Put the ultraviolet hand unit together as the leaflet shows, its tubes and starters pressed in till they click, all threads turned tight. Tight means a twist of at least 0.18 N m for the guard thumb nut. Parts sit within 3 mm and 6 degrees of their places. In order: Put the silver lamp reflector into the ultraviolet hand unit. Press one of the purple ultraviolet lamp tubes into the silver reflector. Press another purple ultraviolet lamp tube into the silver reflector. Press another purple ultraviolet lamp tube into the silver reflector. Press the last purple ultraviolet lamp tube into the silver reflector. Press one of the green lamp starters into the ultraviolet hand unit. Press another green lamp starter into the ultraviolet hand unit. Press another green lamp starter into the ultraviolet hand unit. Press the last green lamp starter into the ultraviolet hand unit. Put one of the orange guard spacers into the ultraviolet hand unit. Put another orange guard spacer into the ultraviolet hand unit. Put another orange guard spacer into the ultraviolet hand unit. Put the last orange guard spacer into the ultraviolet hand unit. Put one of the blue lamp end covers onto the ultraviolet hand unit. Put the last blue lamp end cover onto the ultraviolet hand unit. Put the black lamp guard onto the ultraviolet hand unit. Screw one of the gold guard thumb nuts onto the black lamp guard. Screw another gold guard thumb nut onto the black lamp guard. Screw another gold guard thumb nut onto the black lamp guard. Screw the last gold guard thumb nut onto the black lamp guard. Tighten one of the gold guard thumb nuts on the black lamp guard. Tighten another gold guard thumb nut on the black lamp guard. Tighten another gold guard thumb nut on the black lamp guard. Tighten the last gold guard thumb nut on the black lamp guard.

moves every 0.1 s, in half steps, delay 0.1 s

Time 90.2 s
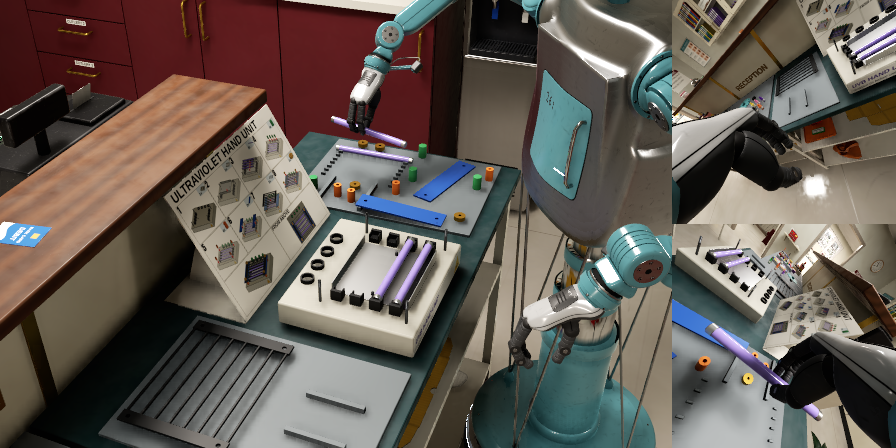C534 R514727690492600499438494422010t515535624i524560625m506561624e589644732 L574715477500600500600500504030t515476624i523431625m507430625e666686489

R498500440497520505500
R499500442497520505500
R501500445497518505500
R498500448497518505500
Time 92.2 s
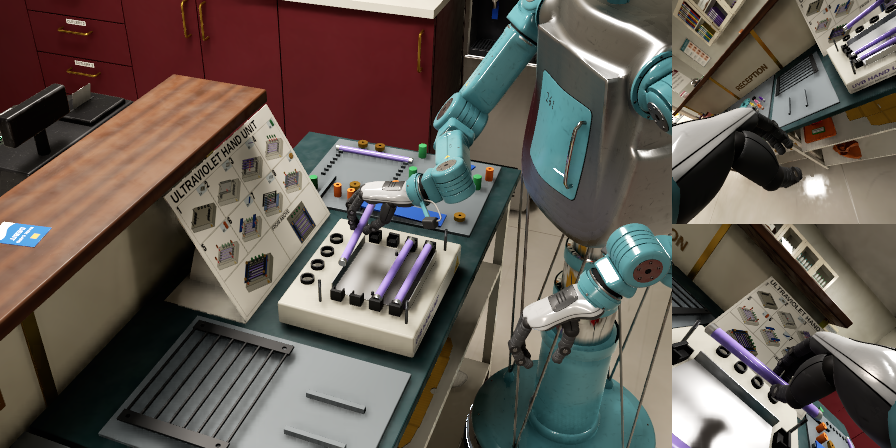C534 R510731588460590517416457534010t515535624i524560625m506561624e566700643 L574715477500600500600500504030t515476624i523431625m507430625e666686489

R498534501e494496499
R500512500
hold
hold
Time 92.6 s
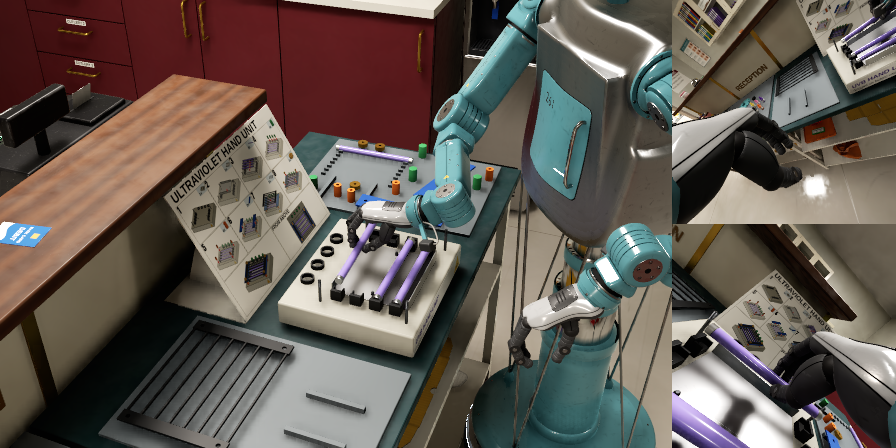C534 R510739586460590518418456536010t515535624i524560625m506561624e565698639 L574715477500600500600500504030t515476624i523431625m507430625e666686489

hold
R500514502498502500500e499496498
R501526502498506501500t503518493i498491497m500491496e496494491
R502530500498506501500t503520493i498490497e496494489
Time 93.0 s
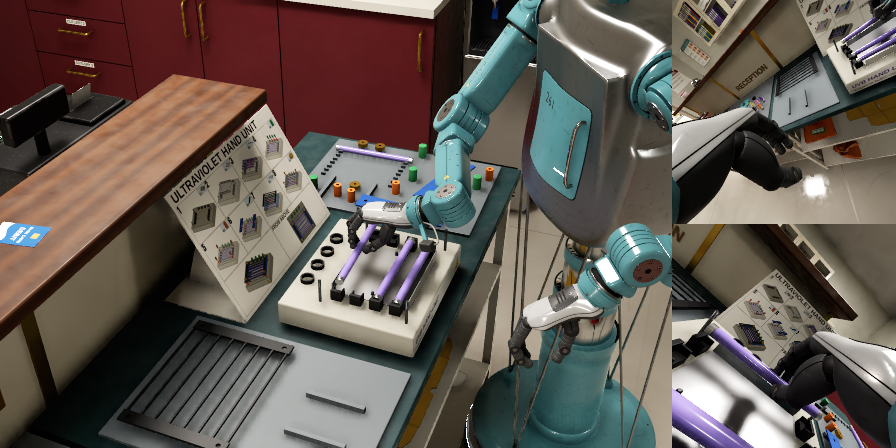C534 R510740586460590517418456536010t515535624i524560625m506561624e565698639 L574715477500600500600500504030t515476624i523431625m507430625e666686489

R500524500t502515495i498492498m499493497e497496493
R500514500t500505499i500497499m499498499
R500502498t500499500i500500499m499500500
R502484482t500499500i500501500m500501500e487484485
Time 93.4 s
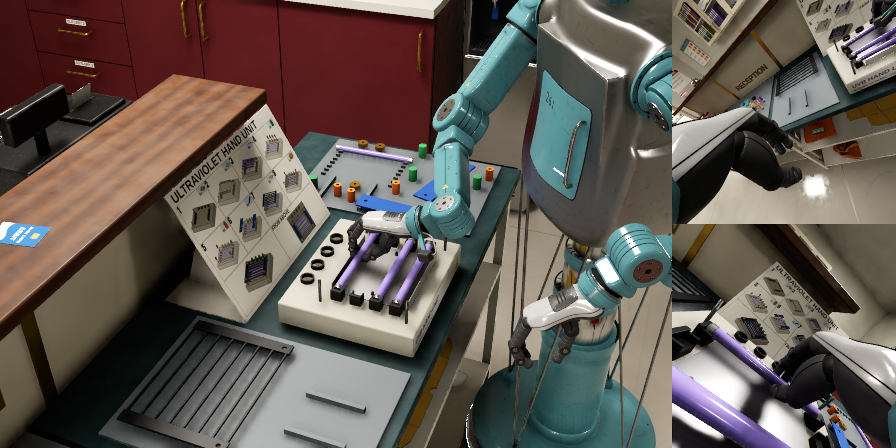C534 R510745586460590518419456539011t515534624i523560625m506561624e564697638 L574715477500600500600500504030t515476624i523431625m507430625e666686489

R501468469t501505499i500499500m500499500e484474474
R498474475t502517495i499492498m500493498e489480479
R493494494t503527489i498487496m499488495
R491504504t500496502i500501501m500501501
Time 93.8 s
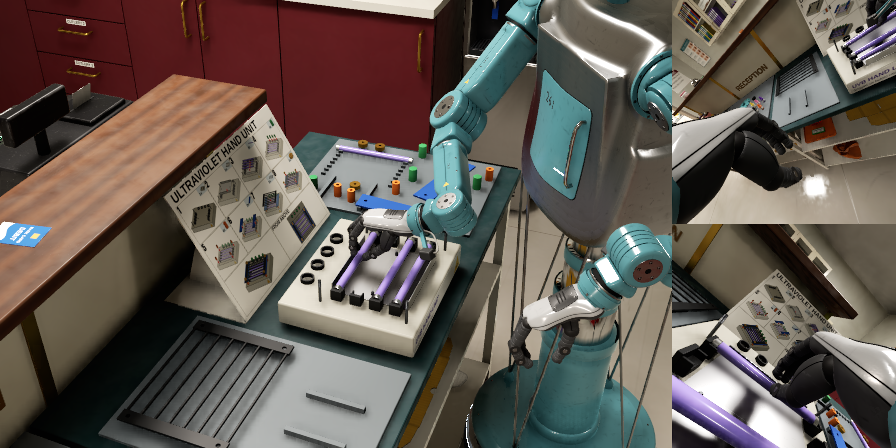C534 R510740582460590518419456539005t515539623i524559625m506559624e562694634 L574715477500600500600500504030t515476624i523431625m507430625e666686489

R490502506t499493504i501500502m500500503
R493500503
R498502501t500501501i500496500m500497501
R500510500t500504501i500494500m500495500
